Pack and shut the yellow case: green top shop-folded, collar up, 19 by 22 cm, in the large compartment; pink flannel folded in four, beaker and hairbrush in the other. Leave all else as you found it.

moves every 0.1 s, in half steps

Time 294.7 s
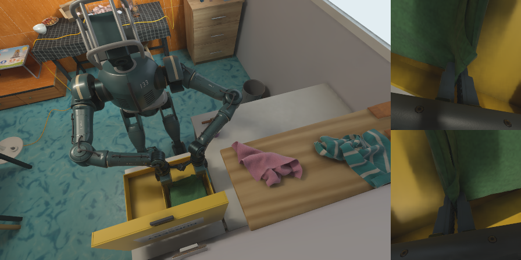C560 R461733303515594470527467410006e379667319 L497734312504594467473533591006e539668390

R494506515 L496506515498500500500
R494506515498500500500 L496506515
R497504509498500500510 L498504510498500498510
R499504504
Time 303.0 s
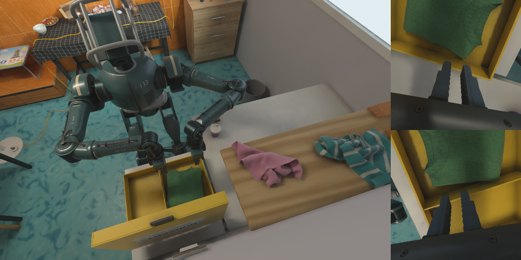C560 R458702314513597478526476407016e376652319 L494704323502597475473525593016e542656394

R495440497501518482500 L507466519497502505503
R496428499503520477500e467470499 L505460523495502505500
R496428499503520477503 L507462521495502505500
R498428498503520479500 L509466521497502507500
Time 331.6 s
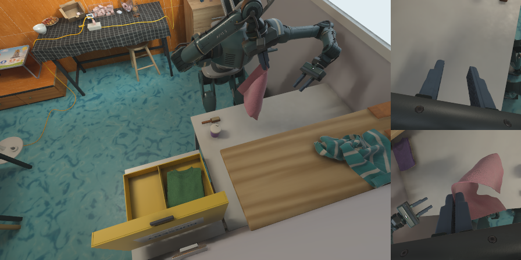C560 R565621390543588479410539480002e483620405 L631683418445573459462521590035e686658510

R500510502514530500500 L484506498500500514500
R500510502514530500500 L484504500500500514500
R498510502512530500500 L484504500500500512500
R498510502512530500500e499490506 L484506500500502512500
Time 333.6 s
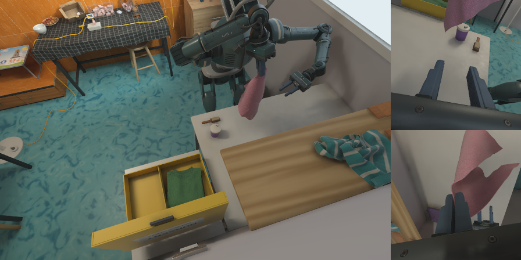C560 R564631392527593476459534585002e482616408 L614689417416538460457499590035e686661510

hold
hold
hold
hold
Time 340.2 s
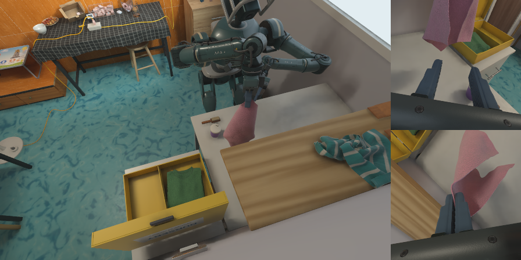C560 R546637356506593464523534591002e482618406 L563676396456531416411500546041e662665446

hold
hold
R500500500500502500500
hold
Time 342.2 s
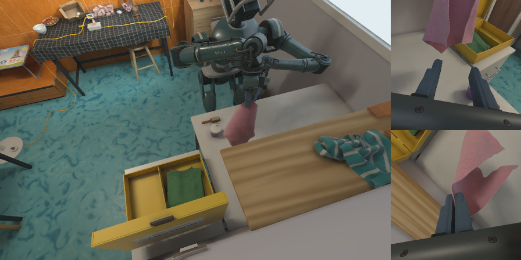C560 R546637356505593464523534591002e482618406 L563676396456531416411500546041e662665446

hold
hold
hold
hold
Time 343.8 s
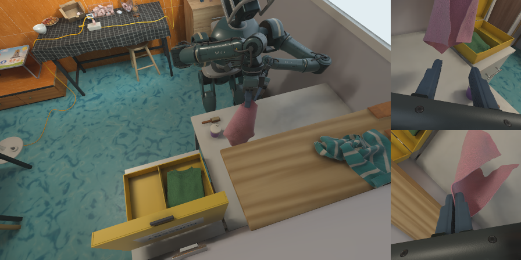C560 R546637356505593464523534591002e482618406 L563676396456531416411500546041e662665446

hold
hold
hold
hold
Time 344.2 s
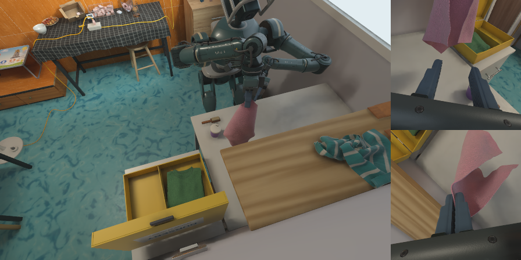C560 R546637356505593464523534591002e482618406 L563676396456531416411500546041e662665446

hold
hold
hold
L494508473498494500495
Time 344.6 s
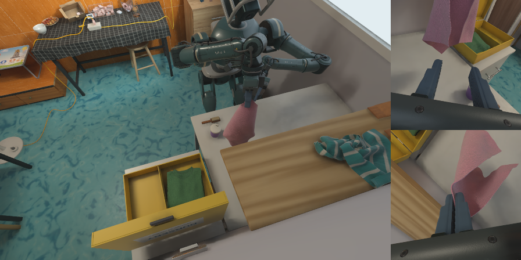C560 R546637356505593464523534591002e482618406 L563676395456531415411500546040e662665446

L488514445496490501491
L485514438496488503500
L486510444496490503500
L486508449498494500500e475504481
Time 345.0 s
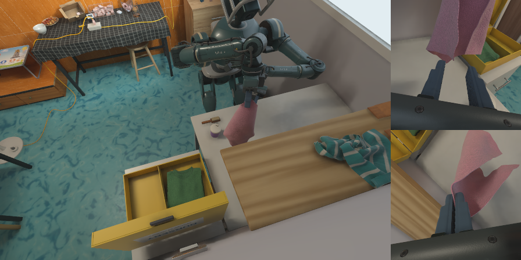C560 R546637356505593464523534591002e482618406 L559679382463528411408500539032e655670440

L489506453e482498487
L490504457e484496488
L490504463e486498490
L495500479e493500495
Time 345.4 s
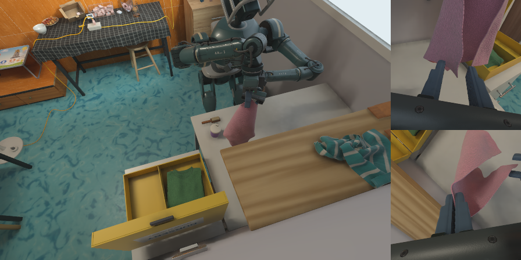C560 R546637356505593464523534591002e482618406 L557680373463528411408500538032e651669438

Le496502499
L500500500
hold
hold
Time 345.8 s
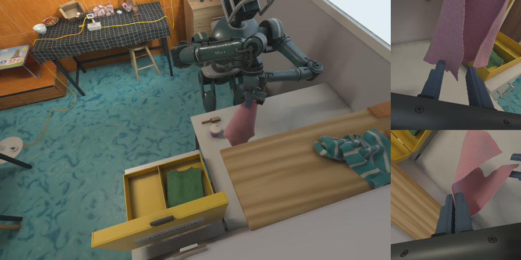C560 R546637356505593464523534591002e482618406 L557680373463528411408500538032e651669437

hold
hold
hold
hold
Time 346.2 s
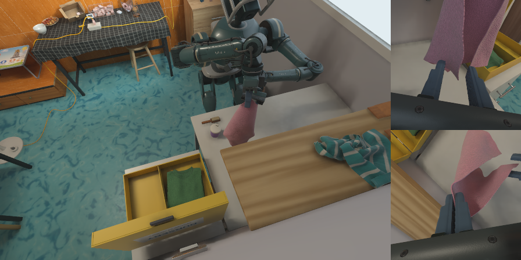C560 R546637356505593464523534591002e482618406 L557680373463528411408500538032e651669437

hold
hold
hold
hold
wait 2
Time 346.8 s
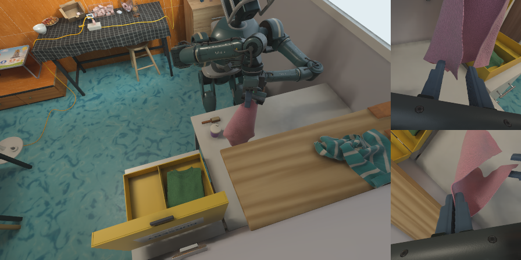C560 R546637356505593464523534591002e482618406 L557680373463528411408500538032e651669437

L500500500500500500468
hold
hold
hold
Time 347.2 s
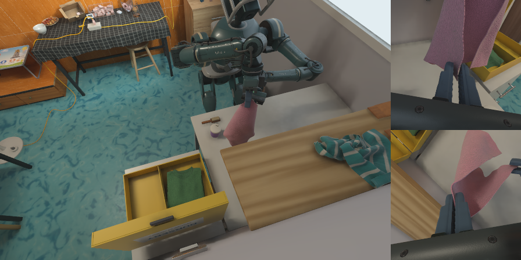C560 R546637356505593464523534591002e482618406 L557680373463528411408500538005e651669437

hold
hold
hold
hold
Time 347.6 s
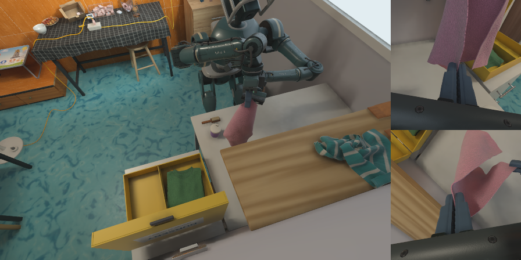C560 R546637356505593464523534591002e482618406 L557680373463528411408500538002e651669437

hold
hold
hold
hold
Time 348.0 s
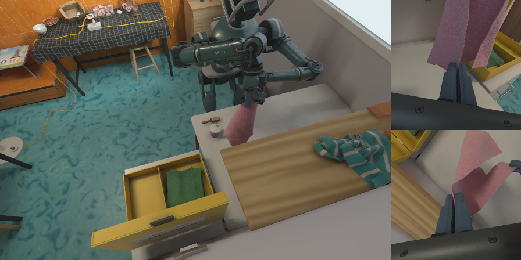C560 R546637356505593464523534591002e482618406 L557680373463528411408500538002e651669437

hold
hold
hold
R507506505503494491500 L525498517505506493500
R516512510506488485500 L549496531512514486500e558454538
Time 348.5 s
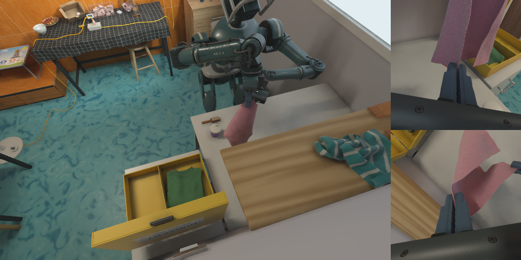C560 R547638357510593466522532592002e481619406 L561680376462532413409502541002e653668439

R518516513510484482500 L556494536516516484500e566442547
R518518515510484484500 L556496534518516483500e558442548
R518520513508486485500 L553496533518516483500e552444553
R520520515508486483500 L553496531518516483500
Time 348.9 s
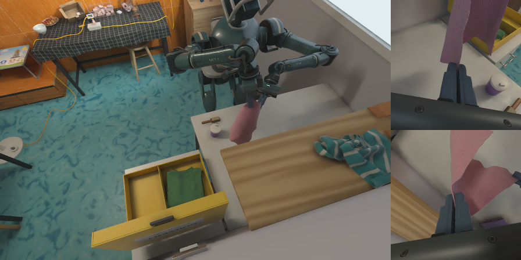C560 R551642360525593474514523596002e477623404 L573679383456547424415507553002e667656450

R519522517510486482500 L553496531518516483500
R519522519510484484500 L553496529516516484500
R521524519508486485500 L550498527516514485500
R523524521506486485500 L550498523514514486500
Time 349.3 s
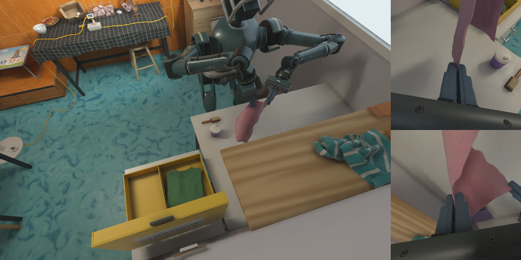C560 R556647364539591483505516599002e473629403 L585678389455561435423510563002e674647462

R521526521508486487500 L550496523514514486500
R522526523508488487500 L550498523514514486500
R522528527508488487500 L550498523514514486500
R523530529508486487500 L548496521514514486500
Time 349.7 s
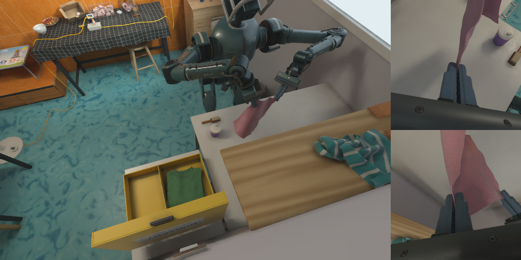C560 R560652369548587491498511599002e471635402 L595677394455571445430511571002e678645470

R524530527506486485500 L548498521514514484500e507492523
R524532527506488485500 L545500520514514484500e505488519
R523532529508488487500 L543500520514514486500
R523534529508486487500 L543498520514514486500
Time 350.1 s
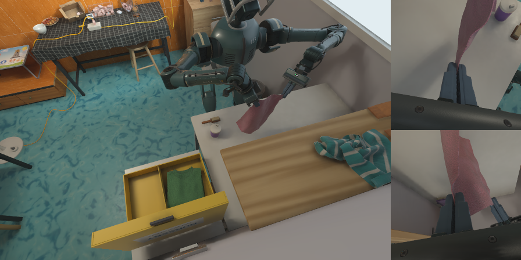C560 R566660376559581502488506599002e468642401 L606677399459582460441510580002e680643475

R522536527508486485500e491530497 L541500518514514486500
R522536527508486485500e488530500 L539502518516514484500
R522538527508484485500 L539502518516516484500
R522540527508484485500 L537502519516516484500
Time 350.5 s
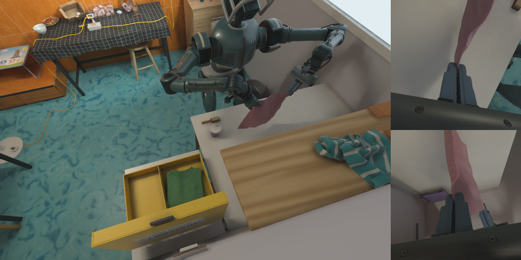C560 R571668382567573514477502597002e467649400 L615677403465590474451506587002e680642476

R522542527508486485500 L535504517516516484500
R523542529508486485500 L535506517516516484500
R523544529508484485500 L535506515516514484500
R520544527506486485500 L530506514514514484500
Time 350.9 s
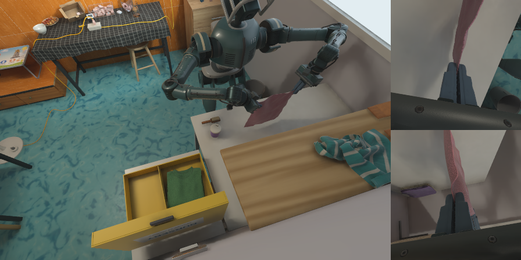C560 R576678388573564525467500594002e467659399 L623678407475596488462501593002e679641474

R511526517505492491500 L518504510509510491500
R503508506
hold
hold
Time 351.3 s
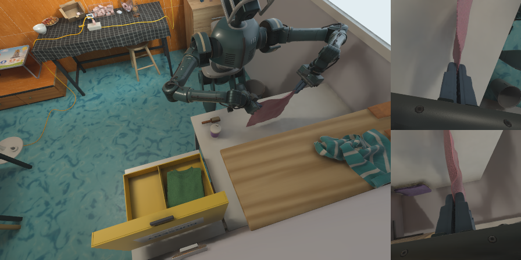C560 R577680390574562528465500594002e467662399 L624678408477597492465500594002e679641473

hold
hold
hold
L500500498
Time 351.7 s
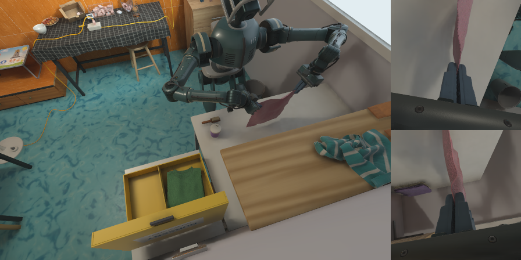C560 R577680390574562528465500594002e467662399 L624678408477597492465500594002e679641473

hold
hold
hold
hold
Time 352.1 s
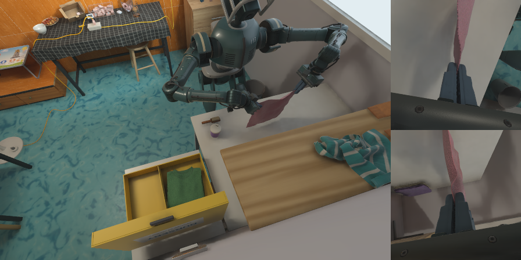C560 R577680390574562528465500594002e467662399 L624678407477597492465500594002e679641473

hold
hold
hold
hold
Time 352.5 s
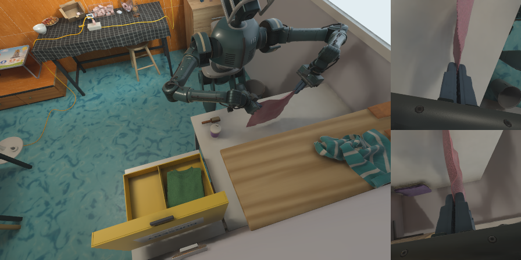C560 R577680390574562528465500594002e467662399 L624678407477597492465500594002e679641473

hold
R501522492510498502500 L505522491511500504500
R503542481519498507500 L510542482521500507500
R508542473519500507500 L512542474519500505500e487508470
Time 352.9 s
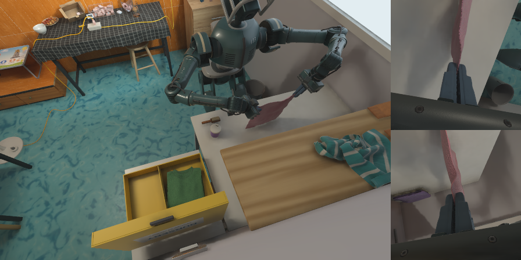C560 R577685387571561534464490593002e469664399 L625684405474596501465489593002e678643470

R510528472513500504500 L512528470511500504500
R510520472509500503500 L511518468509500503500
R513518468507500505500 L513518468509500503500
R513522468507500503500 L511522468
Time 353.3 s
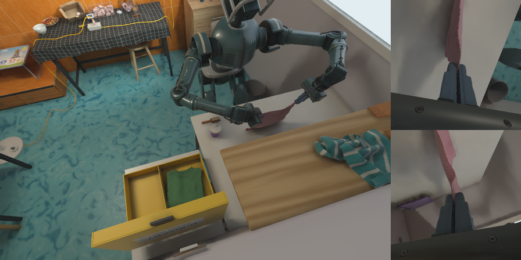C560 R580690380570561538465483592002e476667396 L628689398471595508465482592002e674644463

R512526470 L511524468502500502500
R509530468502502502500e523502495 L511528468502500502500
R511530468e527502494 L511530468502500500500
R511530468502500502500 L514532470502500500500
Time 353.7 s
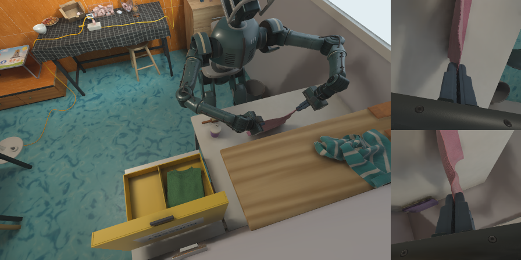C560 R583696373569560539465480592002e482668395 L631695391471595509466481592002e671647458

R512534470 L514532470502500502500
R511532468500500500500 L511532468500500500500
R511532468496500499500 L511532466496500499500
R511534468494500499500 L511532468493500497500
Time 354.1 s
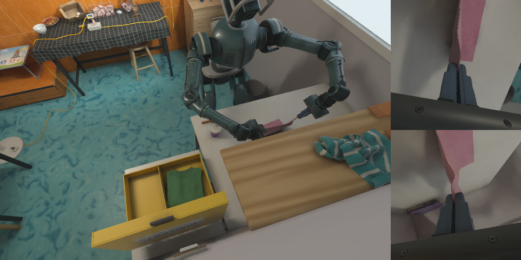C560 R585704366570560539465482592002e489672394 L633702383471595508466481592002e668650453

R511534468494500499500 L513534468493500497500
R512534470494500499500 L511534468495500497500e485510484
R510536470493500497500 L512534470493500497500e488506486
R510536472487500494500 L510534472487500496500
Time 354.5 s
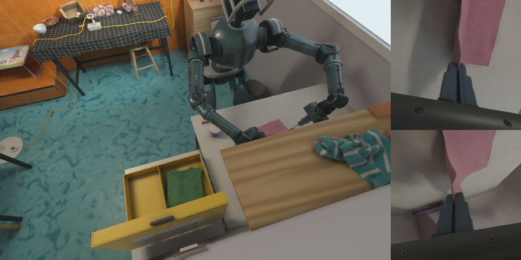C560 R588712359571561536464487593002e497675394 L636710377473596503465487593002e665653449

R510536472479498493500 L510536474479500493500
R509534478474496492500 L507534481476502491500
R506530485474496492500 L506530487476502491500
R501520492474494492500 L503522493478502491500
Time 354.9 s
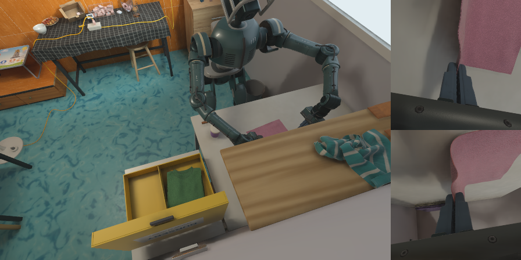C560 R589719355574562526462507592002e498679395 L637717373479597487466505594002e668656452

R498512502475490494500 L500514502480502491500
R497510509475490494500 L495508509480502491500
R496508511475490494500 L494506513481504493500
R494506513475488494500e468500503 L494506517481504493500
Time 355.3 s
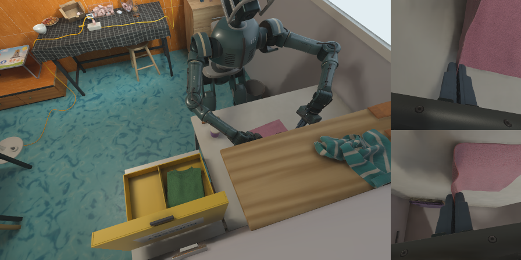C560 R589721356576563519456527586002e492681396 L637719375485595473469522593002e673656458

R494506515475488496500e470496502 L495508519481504493500
R494506517475490496500e471508506 L492508517481504493500
R494506517475490496500e471510508 L492508517480502491500
R494508517475490496500e471504506 L493510519482502490500
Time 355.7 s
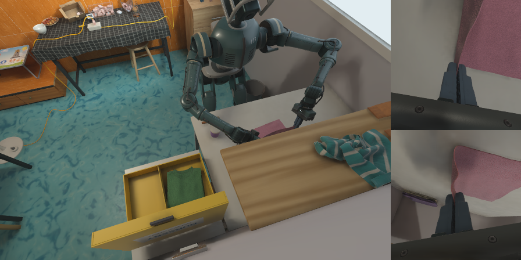C560 R587722360576563513451544575002e486682397 L635721379491591459473537589002e677656465

R494508517473490498500 L493508519484502490500
R492506517474492500500 L493508519485502492500
R493506519476492502500 L493510519485504492500
R493508521476492502500 L493510521482504490500
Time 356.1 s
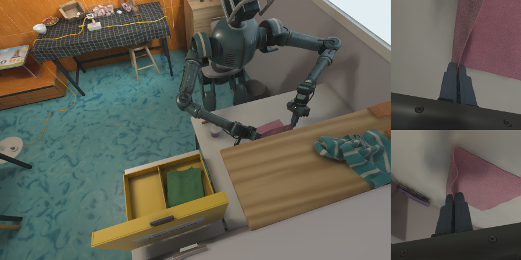C560 R586724364576565505446558562002e480682399 L633723383495586449478549584002e679658470

R493508521474492500500 L491510524482502490500
R491510522474492500500 L489512524484502490500e506506515
R489512524474492502500 L491514524484502490500
R490514526472492504500 L490516526484502490500
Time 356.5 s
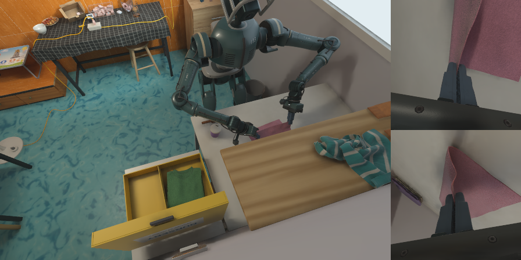C560 R584726369575566496443568546002e474681400 L631726389501579438483561577002e681660474

R490514528473494506500 L490518530486502490500
R489518532473494508500 L488520530486502490500
R489520532473494508500 L488520530486502490500
R495512519482496505500 L493512519
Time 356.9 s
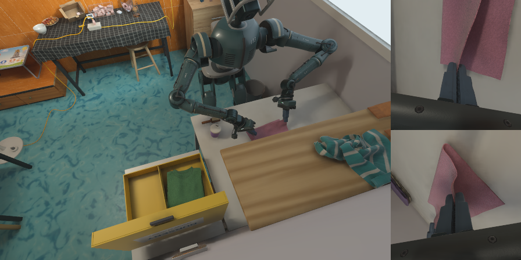C560 R582730376572568486437573529002e470680401 L629730395505572431489569571002e682665477

L499504506497500496500
hold
R500500500 L500500498500500500500
hold
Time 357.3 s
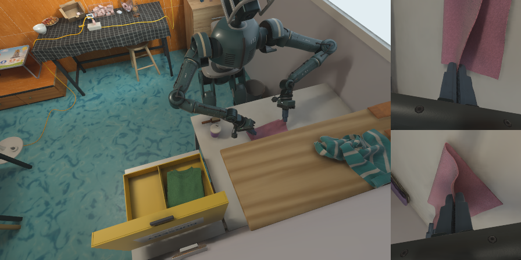C560 R581730376572568485437573528002e470680402 L629730395506572431489569571002e682666477

hold
R498510510496500503500e498498500 L498514512500500498500
R495522523493500505500 L496526527
R495524523493500507500 L496526529500500498500
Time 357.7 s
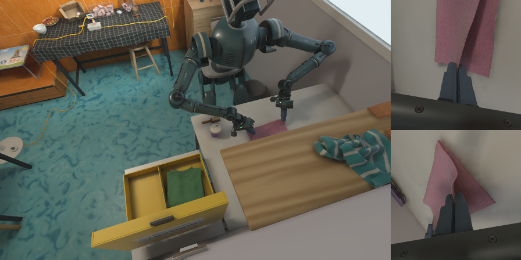C560 R581733379570569483435572526002e469681402 L628734399507572431489570571002e682667478

R497520519493498507500 L495522523501502496500
R498514514491498507500 L496516515
R499508508493500507510 L497510509500500498510
R501502504497500505509 L499504504500500498509
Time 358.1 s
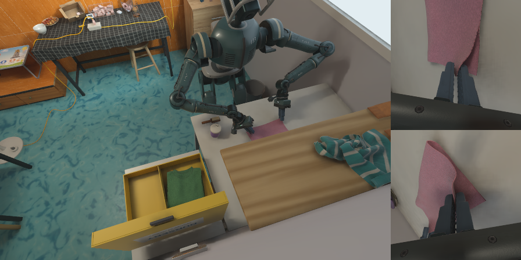C560 R580736382566572479432570522008e470683402 L628737402508572431491569571011e682669479

hold
hold
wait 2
R481496505 L499498518
R461492512 L497494535
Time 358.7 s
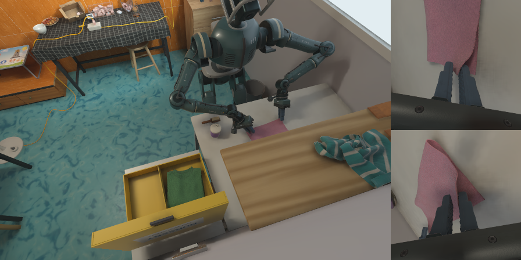C560 R579736382566572480431569522011e469683403 L627737403508572431492569572011e682670480

R458486514 L495490535
R463482512500500500503 L496488527502500500503
R467476509501500506500 L497482519510500501500
R471470508504500512506e485460496 L494472511517498504504
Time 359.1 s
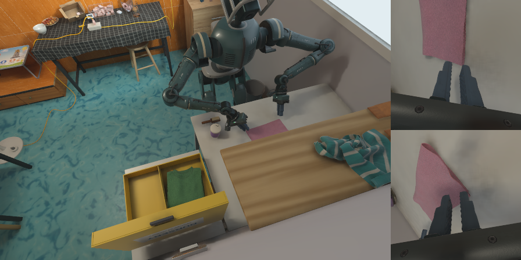C560 R570732385565573480430568522014e461679406 L627734410508574433492567574014e683668483

R475460508506500515500e493454491 L489462508521500503500
R477450505506500515503 L486454504521500503503e497460478
R481440505504500514500 L482446501521500503500
R484440504504500514500 L484446498520500501500
